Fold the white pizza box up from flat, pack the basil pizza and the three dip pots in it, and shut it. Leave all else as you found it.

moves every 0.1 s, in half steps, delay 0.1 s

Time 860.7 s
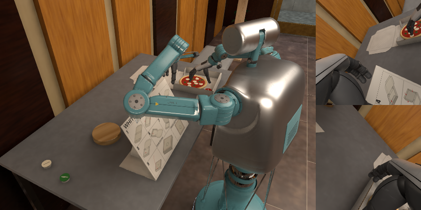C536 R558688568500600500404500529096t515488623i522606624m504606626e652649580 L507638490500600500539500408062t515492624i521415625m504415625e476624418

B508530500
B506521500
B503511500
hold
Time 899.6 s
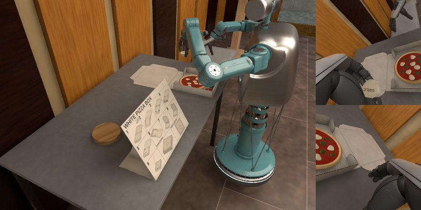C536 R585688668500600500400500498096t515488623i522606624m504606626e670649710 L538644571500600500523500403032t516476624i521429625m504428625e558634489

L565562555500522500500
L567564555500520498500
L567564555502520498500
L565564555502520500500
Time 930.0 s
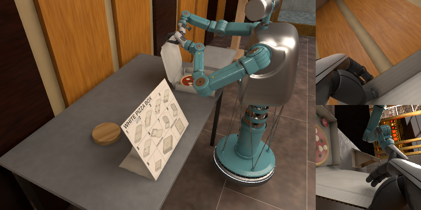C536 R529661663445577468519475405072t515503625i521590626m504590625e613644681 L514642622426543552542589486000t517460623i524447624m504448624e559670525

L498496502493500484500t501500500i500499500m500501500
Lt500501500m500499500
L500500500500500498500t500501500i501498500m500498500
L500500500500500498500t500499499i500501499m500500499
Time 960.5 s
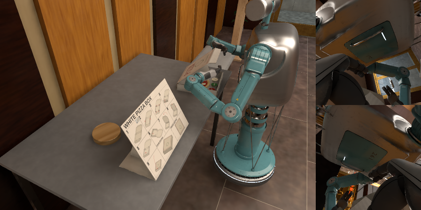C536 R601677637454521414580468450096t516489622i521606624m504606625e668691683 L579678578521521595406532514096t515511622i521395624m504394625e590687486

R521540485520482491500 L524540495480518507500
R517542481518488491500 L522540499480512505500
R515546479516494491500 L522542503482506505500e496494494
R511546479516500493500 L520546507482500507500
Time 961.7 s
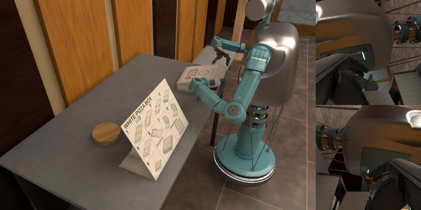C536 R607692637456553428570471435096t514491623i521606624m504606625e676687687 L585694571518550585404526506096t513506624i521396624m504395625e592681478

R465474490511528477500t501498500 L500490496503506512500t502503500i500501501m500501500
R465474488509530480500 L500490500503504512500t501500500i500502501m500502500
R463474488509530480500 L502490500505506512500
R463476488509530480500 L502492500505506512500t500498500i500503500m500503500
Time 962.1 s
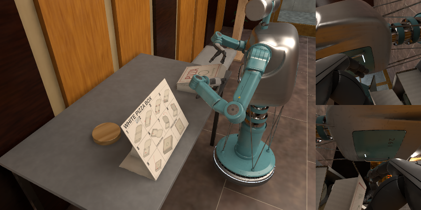C536 R600687635452566443550467420096t515488623i521606624m504606625e673685690 L585692570518549585402517510096t515509624i521397625m504397625e591679477

R461476488511530479500 L502492500503506512500t500496501i500503501m500501500
R463476488511530479500 L502490500503506512500t500498500i500499500m500502500
R463478490509530478500 L502490500505506512500t500498500i500499499m500502500
R463482488509530478500 L502490500504504510500t500498500m500503500
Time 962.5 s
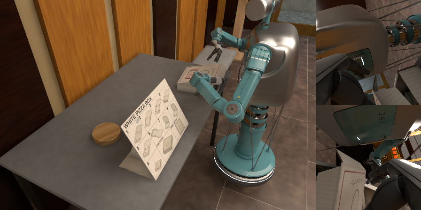C536 R591682633453579461522468408096t515488623i521606624m504606625e665681693 L586689570517548586401507516091t515505625i521400626m504400625e590679478

R461486488511530479500 L502490500504504510500m500503500
R461488488511530479500 L500490500505506512500t500498500m500503500
R461488488509530480500 L500490500503506512500
R461492488509530480500 L502490500503506512500i500492498m500501500
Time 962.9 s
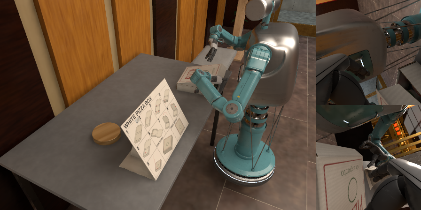C536 R583680631460589478497474403096t515488623i521606624m504606625e654678693 L586687570517547587402498520084t515503625i521405627m504403625e589678478

R461496488511530479500 L502490500505506512500t500493501i500497499m500503500
R461498490511530477500 L502492500505504512500t500500499i500494498
R459500490509530478500 L502492500505504512500t500498499i500503499m500503500
R459504488509530480500 L502490500503506512500t500499499m500503500
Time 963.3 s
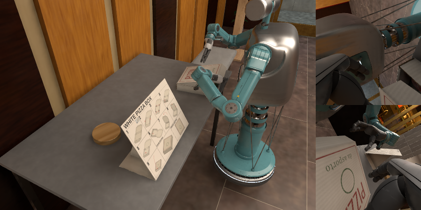C536 R575680629472596493472484405096t515488623i521606624m504606625e641674691 L586685570516546587403489523082t515500625i521400626m504406625e588677478

R459506488511528479500 L502490500503506512500i500504500
R459508488511528479500 L502490500504506510500t500497500i500505500m500503500
R459508490511530479500 L500490500504506510500t500498500i500505500
R459508490511530479500 L502490500505506512500t500497500i500505500m500503500
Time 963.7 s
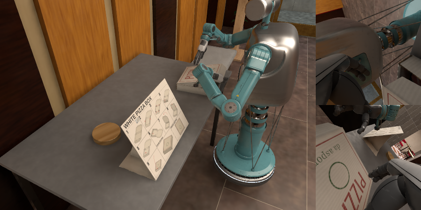C536 R566681627487599505451498413096t515488623i521606624m504606625e630670685 L587683570516545588406480527075t515498624i521407625m504409625e586677478

R459508490511530479500 L502492500503504512500i501500500m500501500
R459510490511530479500 L502492500503504512500t500492500i500503500m500502500
R459510490511528479500 L502492506502504510500t500498500i500502500m500502500
R459508488511528479500 L507494512504504508500t500496500
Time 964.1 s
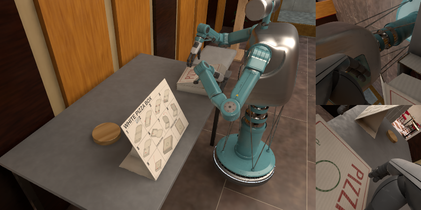C536 R558683625505599514434514426096t515488623i521606624m504606625e619665678 L587681571515545588409472530067t515492624i521410625m504411625e585676479

R459508488511530479500e454460468 L511498521502504506500t500502500i500502500
R459510490511530479500e456452470 L513500527502504506500
R458510492511530479500e458448468 L518504535
R460510492511528481500e462452460 L520506543
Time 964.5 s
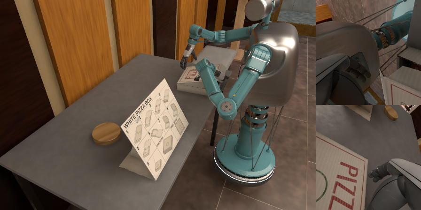C536 R550685623525595519423531444096t515488623i521606624m504606625e609655670 L590681577515544589411468531067t515494624i521412625m504412625e582679484

R462516492509528482500e466466452 L520508547
R464526494509526484500 L522508547
R474548495507518488500 L522508547
R484562497504510494500 L520506545
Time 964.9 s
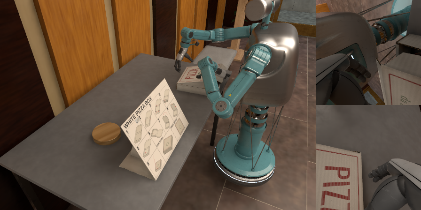C536 R544691622540589519420545461096t515488623i521606624m504606625e603651659 L595683587515544589411468531067t515494624i521412625m504412625e580684494

R494546498502504498500 L513504529
R498518500
hold
hold
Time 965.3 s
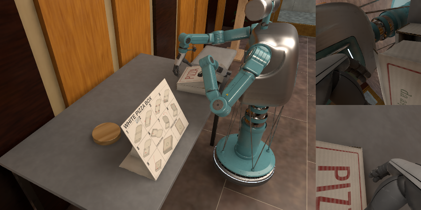C536 R543697621542589520420546463096t515488623i521606624m504606625e603653657 L596684591515544589411468531067t515494624i521412625m504412625e579686498

hold
hold
L500502498
hold
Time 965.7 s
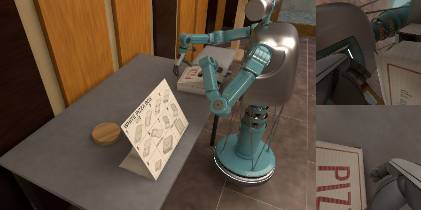C536 R543697621542589520419546463096t515488623i521606624m504606625e603653658 L596684590515543589411468531067t515494624i521412625m504412625e579686498

hold
hold
R504510498500502500500 L494506500
R506522498 L490510500
R508526498 L490512502
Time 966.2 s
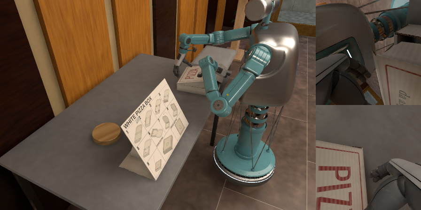C536 R543699621542589519419546463096t515488623i521606624m504606625e604654658 L595685590515543589411468531067t515494624i521412625m504412625e580686497

R508524496 L490512502500502500500
R508516496 L488520503
R508506498 L488526505
R508500498 L488528505
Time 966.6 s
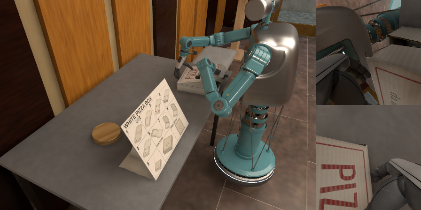C536 R545703621542589519419546464096t515488623i520607624m504606625e605657659 L593689591516543589411468532067t515494624i520412625m504412625e580687497

R508500498 L486528505i501501500
R506500498i502497501 L482526507
R506500498 L478522509
Ri503495502 L475520511i501505500
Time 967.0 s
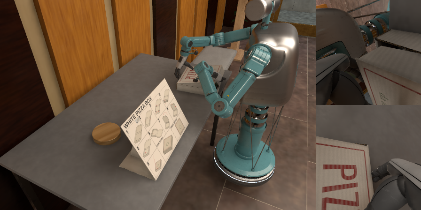C536 R546702620541589519419546464096t515488623i519609623m504606625e605657659 L590694592517543589411469532069t515494624i520408625m504412625e581688497

Ri503494502 L473518511i502507501
R504502496i503493503 L480510507i502509501
Ri504492503 Li502511501
R504502496498498498500i504490504 L492502502500498504500i501512501m500502500
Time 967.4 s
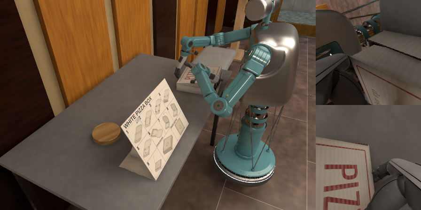C536 R546702621541589519418545465096t515488623i519611622m504606625e605657659 L587696593517544588411469533071t515494624i521407625m504411625e581688499

Ri505489504 Li501512501
Ri505488504 Li501513501
Ri506488504 Lm500502500
Ri506487504 Li501512500
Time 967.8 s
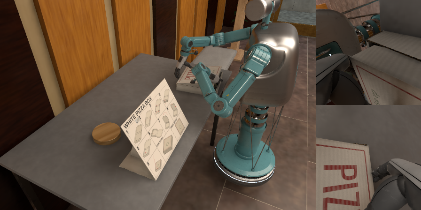C536 R545703621541589518418545465096t515488623i519609623m504606625e605657659 L587697593516544588411469532068t515494624i521410625m504412625e581688499

Li501512500
R508500496i506486505
Li501511500
Ri506485505
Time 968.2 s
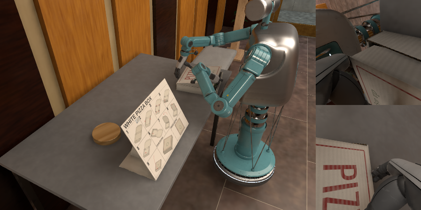C536 R545702621541589518418545466096t515488623i520609623m504606625e605657659 L587697593516544588411468532067t515494624i522412625m504412625e581688499

R504502496i505484505 L492508502500500500500
R502502496i506485504 L490518502500502498500
R502502496i505485504 L488522503497502486500i500511501
L486518505493500474500
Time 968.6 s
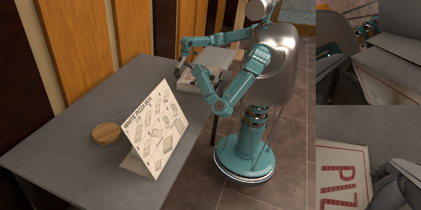C536 R545703621541589519418545466096t515488623i521605624m504606625e605657659 L587699593519545588409474533066t515494624i522413625m504412625e582689499

R506500494 L488512507488498469500
L492508506485496471500i500509500
R506500494i506487503 L496504506479494473500i499509500
L500500506473492475500t507499501m499502500
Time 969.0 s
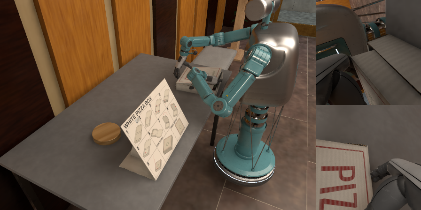C536 R544703621541589519417545466096t515488623i521605624m504606625e605657659 L587701593525549583405497531068t507495623i523414626m504411625e581690502

L504496506471488475500t511499501i498508500
R504500494 L504496506469486476500t514499502
L504498506469486474500t517499502m500504500
Ri503488503 L504498504469486474500t518499502m500501500
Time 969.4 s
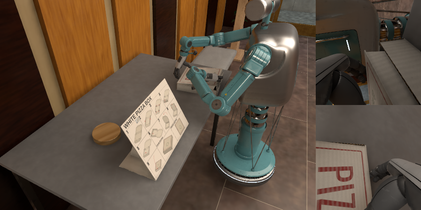C536 R544703621542589518418546465096t515488623i525600626m504606625e605657658 L588701593527561574404518520065t512494624i522416626m503413625e580689504

R502498498i501490502 L506498502471488475500t508500500i499500499m501499500
L508500500475490479500i500493500
R496500500500500500500 L506506500483494487500i500492500
R494500502i499498500 L504516500492496494500t503500500
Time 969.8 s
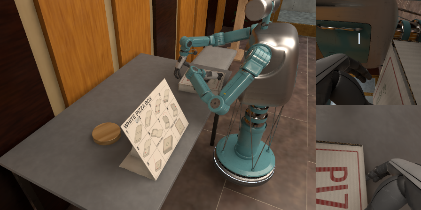C536 R544703621542589519419546464096t515488623i526592627m504606625e604657658 L589701593531569565406533509066t515494624i521414626m504413625e579689505

Ri498500500 L504516500
Ri496511498
Ri496514497
Ri497512497
